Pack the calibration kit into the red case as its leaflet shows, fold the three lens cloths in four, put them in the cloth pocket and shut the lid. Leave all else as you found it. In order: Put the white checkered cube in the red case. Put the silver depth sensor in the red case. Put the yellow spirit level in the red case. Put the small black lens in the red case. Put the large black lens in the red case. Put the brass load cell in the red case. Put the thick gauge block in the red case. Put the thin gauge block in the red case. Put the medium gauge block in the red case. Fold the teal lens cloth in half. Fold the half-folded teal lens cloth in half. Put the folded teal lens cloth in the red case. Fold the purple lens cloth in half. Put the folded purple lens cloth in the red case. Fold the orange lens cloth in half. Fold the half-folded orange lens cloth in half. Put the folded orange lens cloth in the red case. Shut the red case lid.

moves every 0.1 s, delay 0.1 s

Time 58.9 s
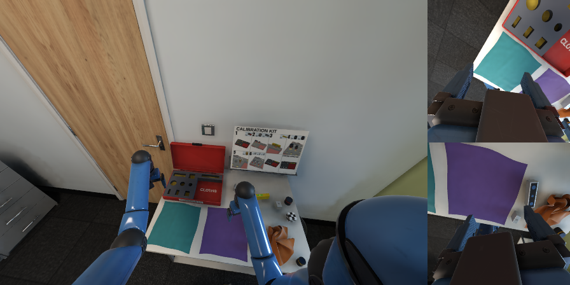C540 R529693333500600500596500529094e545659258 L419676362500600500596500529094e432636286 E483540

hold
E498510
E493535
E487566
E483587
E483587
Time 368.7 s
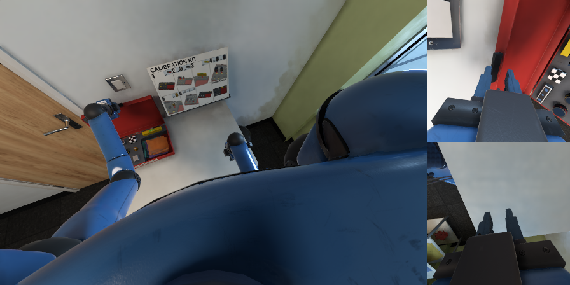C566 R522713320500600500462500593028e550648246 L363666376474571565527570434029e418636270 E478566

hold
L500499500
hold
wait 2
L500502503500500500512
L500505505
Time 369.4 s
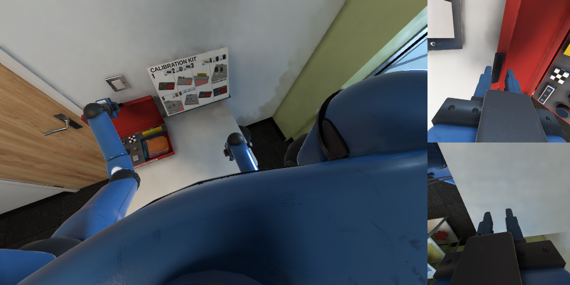C566 R522713320500600500462500593028e550648246 L362666377473571566527571435029e417636270 E478566

L500506506
L499506507
L498506506
L498505504
L499503502
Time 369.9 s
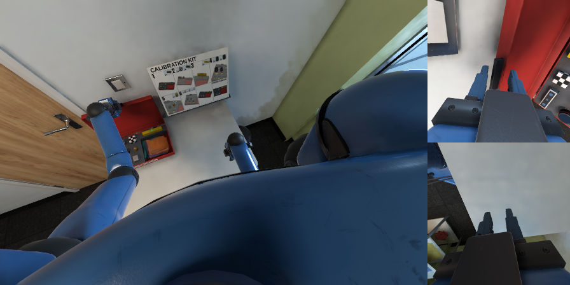C566 R522713320500600500462500593028e550648246 L362669380473571566527571434041e416634273 E478566

L500502500
L501500497
L502500494
L503499492
L504499491
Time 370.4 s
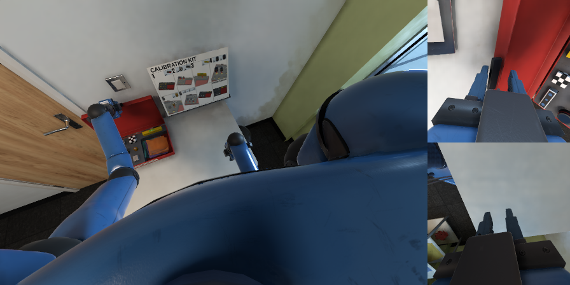C566 R522713320500600500462500593028e550648246 L362670379473571566527571435041e417635271 E478566

L505499489
L505500487
L506501485
L507501484
L507502483
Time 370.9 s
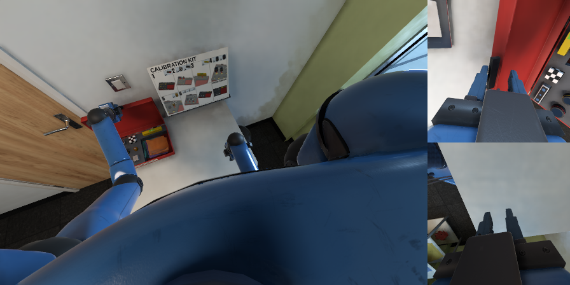C566 R522713320500600500462500593028e550648246 L365669372473570566526571435041e420640265 E478566

L507502483
L506502483
L506502483
L507502482
L507502482
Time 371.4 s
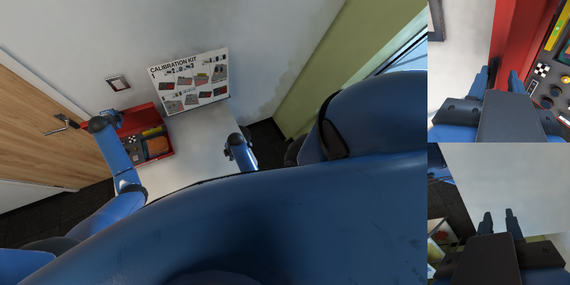C566 R522713320500600500462500593028e550648246 L369669362473570566526571435041e425644256 E478566

L506502483
L506503483
L507504483
L507504483
L507504484
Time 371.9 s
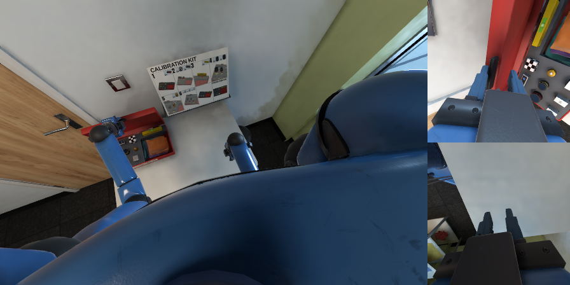C566 R522713320500600500462500593028e550648246 L372671353473571566527571435041e428647249 E478566

L507505484
L506506485
L505505486
L505505487
L504504489
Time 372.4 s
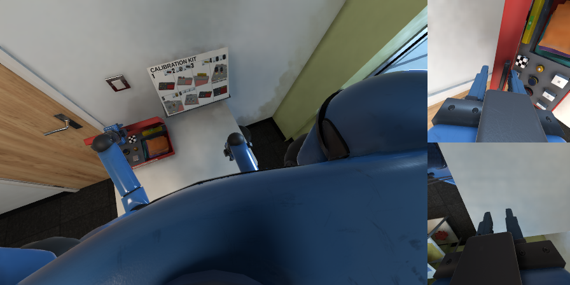C566 R522713320500600500462500593028e550648246 L376674344473571566527571434041e434650240 E478566

L504504491
L503504492
L502503494
L502502496
hold
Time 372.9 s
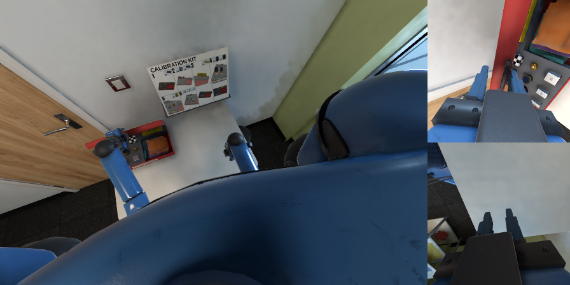C566 R522713320500600500462500593028e550648246 L378676340473571566527571435041e436650236 E478566

L501500499
hold
L500500500
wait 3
L499499500
hold
hold
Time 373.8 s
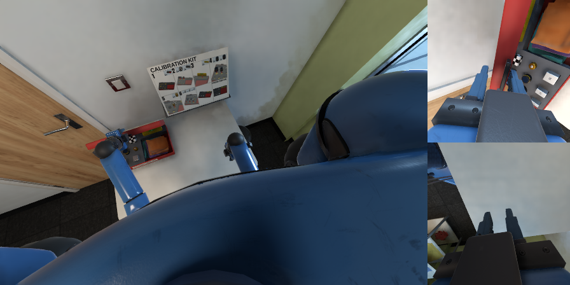C566 R522713320500600500462500593028e550648246 L378676340473571565527571434041e436650236 E478566

hold
L500499501500500500529
L500498501
L501499499
L501502497
L502504495
L503505493
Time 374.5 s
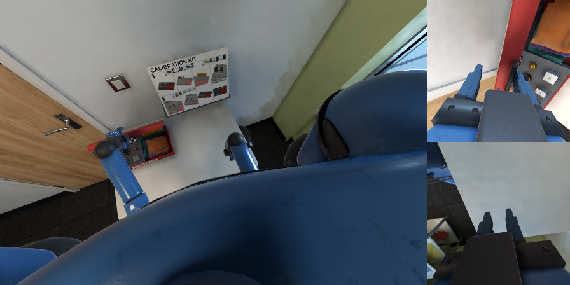C566 R522713320500600500462500593028e550648246 L378676339474571565527571434070e437650235 E478566

L503507492
L503509491
L504510491
L504511490
L504512490
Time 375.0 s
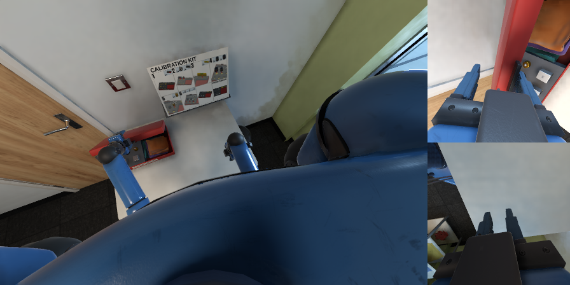C566 R522713320500600500462500593028e550648246 L380681335474571565527571434070e440651230 E478566

L504513490
L504514490
L504514490
L504514491
L503515492
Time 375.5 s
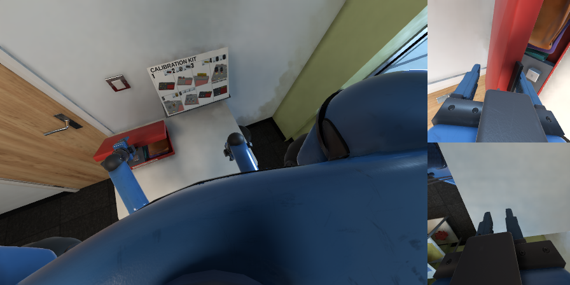C566 R522713320500600500462500593028e550648246 L382689329473571565527571434070e444651225 E478566

L503516492
L503516492
L503516492
L503517492
L503517493
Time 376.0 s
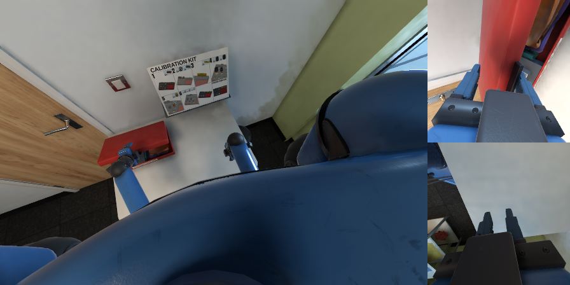C566 R522713320500600500462500593028e550648246 L384698325473571565527571434070e446651221 E478566

L503517494
L502516495
L502516495
L502515496
L502513497
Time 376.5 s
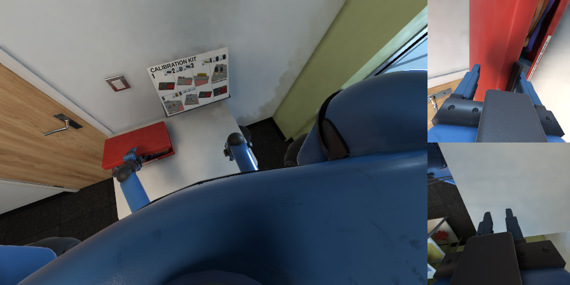C566 R522713320500600500462500593028e550648246 L385706322473571566527571434070e447651220 E478566

L501512497
L501511497
L501509498
L501508498
L501508499
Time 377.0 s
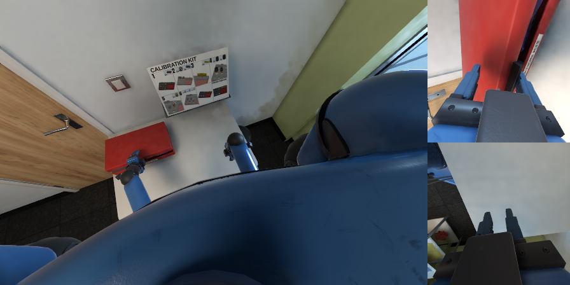C566 R522713320500600500462500593028e550648246 L386714320473571566526571434070e447651220 E478566

L501507499
L500506499
L500506499
L500505500
L500504500
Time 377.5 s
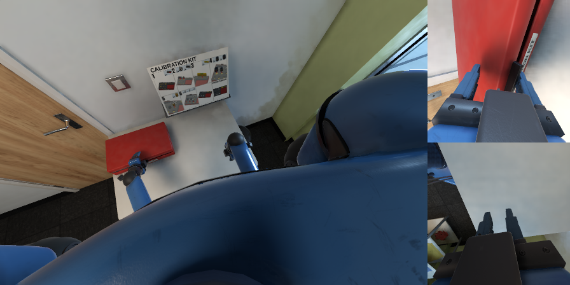C566 R522713320500600500462500593028e550648246 L386718320473571565527571434070e447651221 E478566

L500503500
L500503500
L500503500
L500503500
L500502500
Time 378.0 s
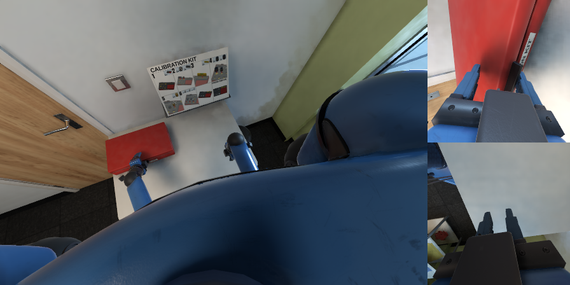C566 R522713320500600500462500593028e550648246 L386720320473571565527571434070e447651221 E478566

L500502500
L500503500
L500503500
hold
hold
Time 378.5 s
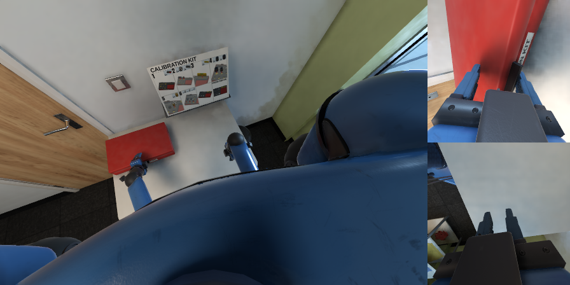C566 R522713320500600500462500593028e550648246 L386721320473571566527571435070e446651222 E478566

hold
R500500500500500500540 L502497496500500500510
R500500500500500500540 L504492492
R500499500500500500540 L505488487
R500499499500500500540 L506485484
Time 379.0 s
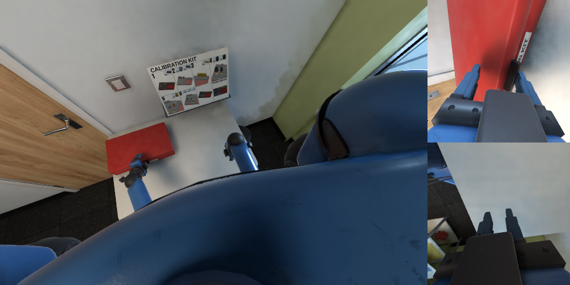C566 R522713320500600500462500593042e550648246 L387718316473571565527571434076e449651218 E478566

R500500499500500500538 L508483481499500499500
L509481478497500499500
L509481477494500498500
L509482476491500496500
L509482476489500496500
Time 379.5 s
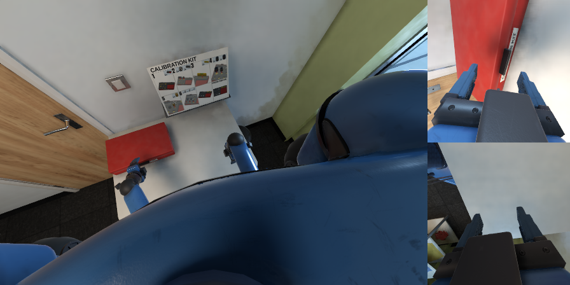C566 R522713320500600500462500593068e550648246 L392708304476577559529564429080e457648210 E478566

L510482477489500496500
L509484479491500496500
L508486481492500496500
L506489485494500497500
L504492489495500498500
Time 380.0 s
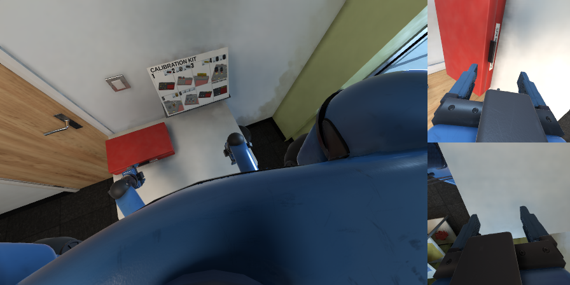C566 R522713320500600500462500593080e550648246 L396700293482587546533549420080e460647206 E478566

hold
L500499499
L500500500
hold
hold
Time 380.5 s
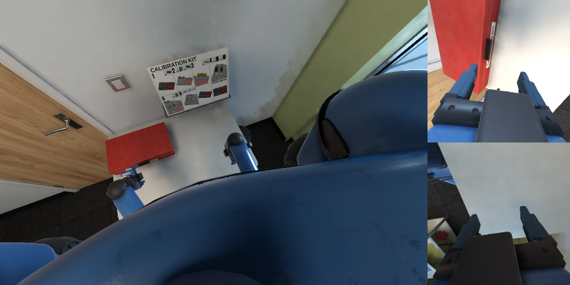C566 R522713320500600500462501593080e550648246 L397699292482588544533547418080e460647206 E478566

hold
hold
hold
hold
hold
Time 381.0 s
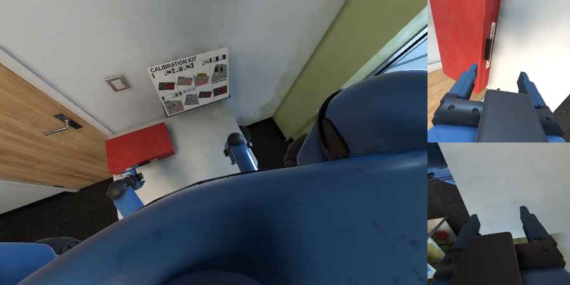C566 R522713320500600500462500593080e550648246 L397699292482588544533547418080e460647206 E478566

done
